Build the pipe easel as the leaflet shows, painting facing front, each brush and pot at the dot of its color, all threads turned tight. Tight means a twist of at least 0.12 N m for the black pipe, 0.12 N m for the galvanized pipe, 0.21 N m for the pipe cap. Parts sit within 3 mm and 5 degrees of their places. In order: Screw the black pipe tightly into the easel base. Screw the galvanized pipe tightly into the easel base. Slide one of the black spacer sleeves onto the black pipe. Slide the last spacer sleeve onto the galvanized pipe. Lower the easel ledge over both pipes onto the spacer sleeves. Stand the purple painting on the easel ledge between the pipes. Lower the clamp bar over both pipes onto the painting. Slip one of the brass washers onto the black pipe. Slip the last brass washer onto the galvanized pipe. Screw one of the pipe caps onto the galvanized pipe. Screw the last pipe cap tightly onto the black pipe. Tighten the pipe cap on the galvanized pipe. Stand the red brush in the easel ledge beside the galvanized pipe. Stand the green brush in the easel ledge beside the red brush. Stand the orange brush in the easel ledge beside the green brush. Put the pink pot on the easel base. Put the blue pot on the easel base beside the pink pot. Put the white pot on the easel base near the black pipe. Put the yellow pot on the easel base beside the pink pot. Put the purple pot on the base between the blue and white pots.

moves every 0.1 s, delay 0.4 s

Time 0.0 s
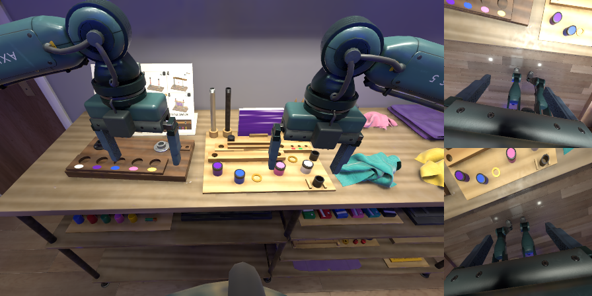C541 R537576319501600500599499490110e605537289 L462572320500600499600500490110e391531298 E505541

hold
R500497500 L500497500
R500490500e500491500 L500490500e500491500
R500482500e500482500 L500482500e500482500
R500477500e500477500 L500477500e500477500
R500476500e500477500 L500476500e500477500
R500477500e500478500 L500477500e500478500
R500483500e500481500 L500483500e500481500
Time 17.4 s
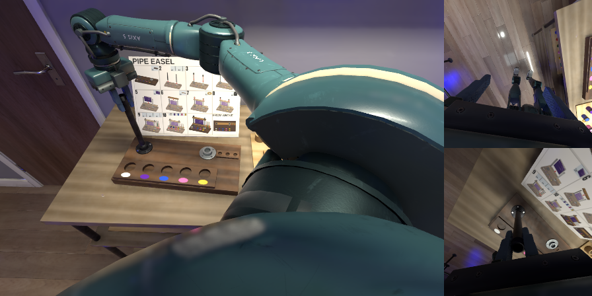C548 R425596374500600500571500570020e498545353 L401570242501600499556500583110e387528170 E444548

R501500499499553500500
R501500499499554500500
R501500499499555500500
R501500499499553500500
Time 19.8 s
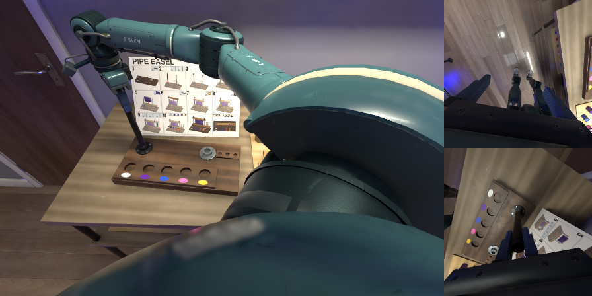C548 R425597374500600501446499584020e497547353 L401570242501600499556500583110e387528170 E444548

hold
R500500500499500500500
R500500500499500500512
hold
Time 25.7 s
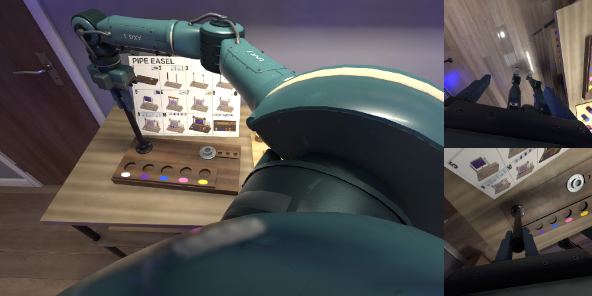C548 R425596374499600500590500455020e498544353 L401570242501600499556500583110e387528170 E444548

R502500499499555499500
R502500499499555499500
R501500499499554499500
R501500499499555499500
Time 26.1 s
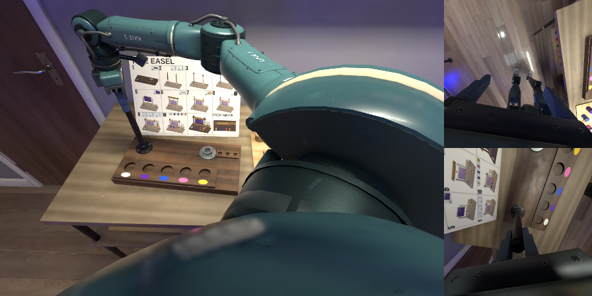C548 R424596374499600500526501404020e498545354 L401570242501600499556500583110e387528170 E444548

R501500499499556499500
R501500499499555499500
R501500498499555499500
R501500498499556500500
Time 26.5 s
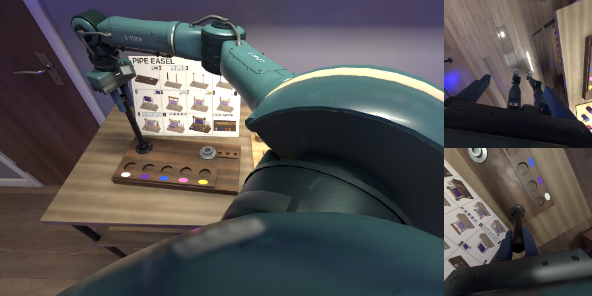C548 R425597374499600501447501415020e498545354 L401570242501600499556500583110e387528170 E444548

R501500499499555500500
R500500499499555500500
R500500499499555500500
R500500499499556500500
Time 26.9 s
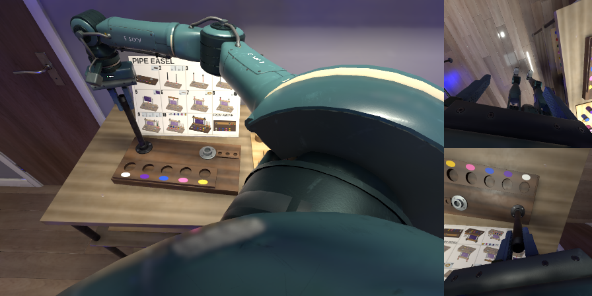C548 R425597374500600502401500484020e498546353 L401570242501600499556500583110e387528170 E444548

R500500499499556500500
R500500499499555500500e499497500
R500500499499551500500
R500500499499532500500
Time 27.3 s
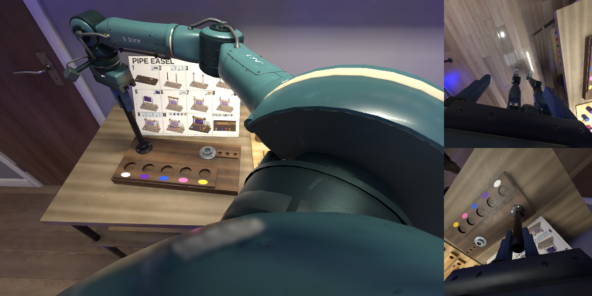C548 R425597374501600502422500562020e497547353 L401570242501600499556500583110e387528170 E444548

R500500499499511501500
hold
hold
R500500500499500500512
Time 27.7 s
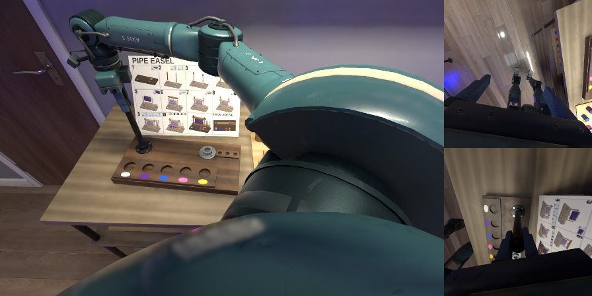C548 R425596374501600501493499600020e497546353 L401569242501600499556500583110e387528170 E444548

hold
hold
R500500500
hold
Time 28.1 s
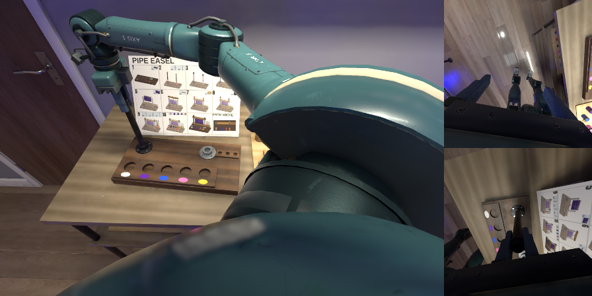C548 R425596374501600501502499600020e497546353 L401569242501600499556500583110e387528170 E444548

hold
R500500500500476501500
R500500500500453501500
R500500500500446500500
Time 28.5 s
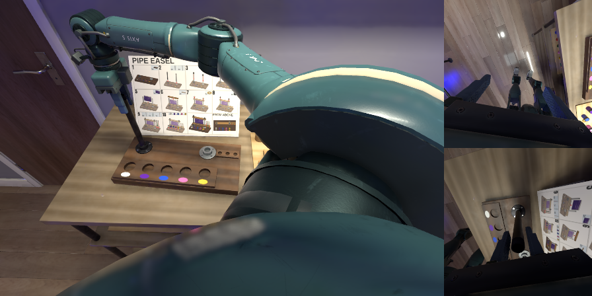C548 R425596374501600500503500600032e497546353 L401569242501600499556500583110e387528170 E444548

R500500500500445500500
R500500500500445500500
R500500500500445501500
R500500499500444501500
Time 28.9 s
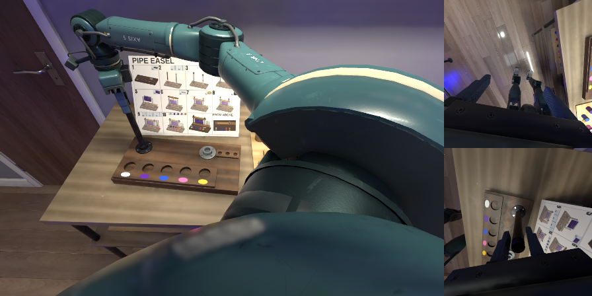C548 R425596374501600500459500591032e497546353 L401569242501600499556500583110e387528170 E444548

R500500500500444501500
R500500500501445500500
R500500500501445500500
R500500500500444500500
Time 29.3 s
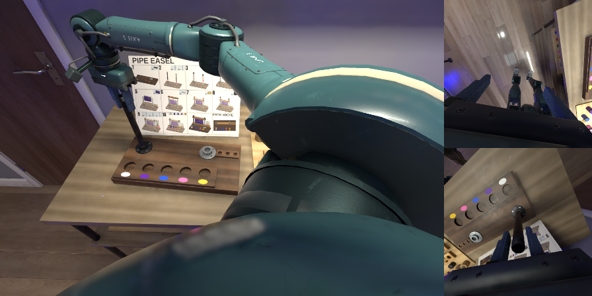C548 R425596374500600500405500530032e497546353 L401569242501600499556500583110e387528170 E444548

R501500500500445501500
R501500500500446501500
R500500501500445500500
R500500501500444500500
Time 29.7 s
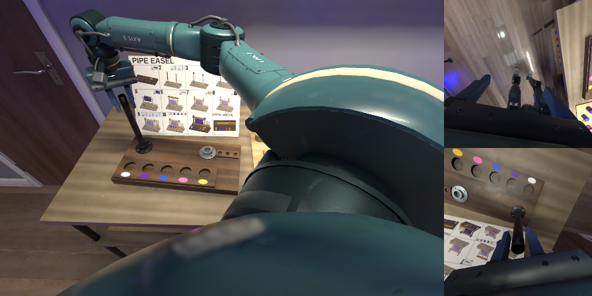C548 R425596374500600501414501448032e498545353 L401569242501600499556500583110e387528170 E444548

R500500500500444500500
R500500500500445501500
R500500500500445501500
R500500500500446500500
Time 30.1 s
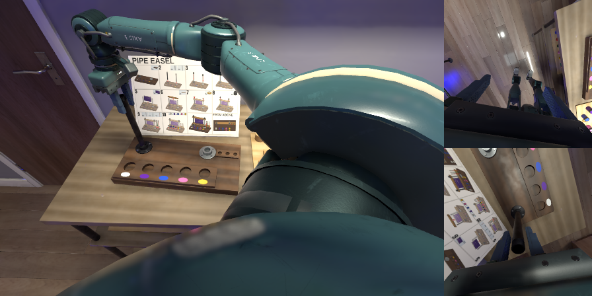C548 R425596374499600500481500402032e498545354 L401569242500600499556500583110e387528170 E444548

R500500500500445500500
R500500500500445500500
R500500500500444500500
R499500500500445500500
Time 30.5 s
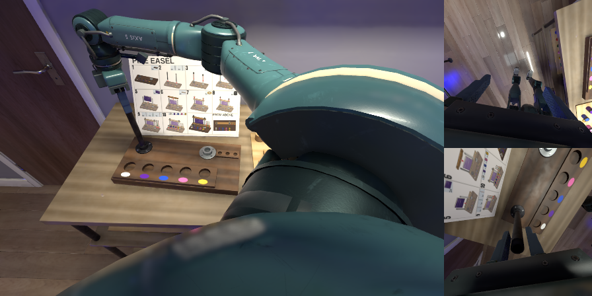C548 R425596374499600500560500420032e499545354 L401569242501600499556500583110e387528170 E444548

R499500500500445501500
R500500500500445501500
R500500500500444500500
R500500500500445500500
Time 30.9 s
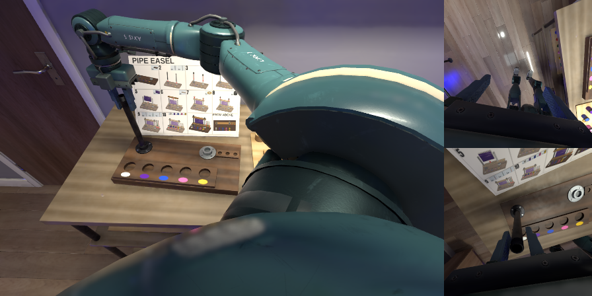C548 R425596374500600499600500492032e498545353 L401569242500600499556500583110e387528170 E444548

R500500500500449500500
R500500500500468500500
R500500500500489500500
hold
